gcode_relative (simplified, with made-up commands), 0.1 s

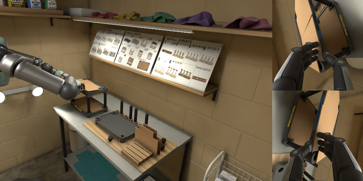R 620 -2 1036, 68 47 -56, 48 30 83, 2, tips 0 -12 146, 23 7 145, 0 7 145, -23 7 145. L 629 212 1037, 64 -50 -57, -46 35 -82, 2, tips 0 15 146, 23 -5 145, 0 -5 145, -23 -5 145. Base. Camera -93 -1310 1619, 68 64 -37, 70 -71 6

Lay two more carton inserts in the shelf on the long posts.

T1 G91 G1 X0.0 Y0.0 Z0.0 A0.0 B0.0 C0.0 S0.0
T1 M100 (index) 0.0 1.4 0.8
T2 G91 G1 X-0.2 Y-0.5 Z0.3 A0.0 B0.0 C0.0 S0.0
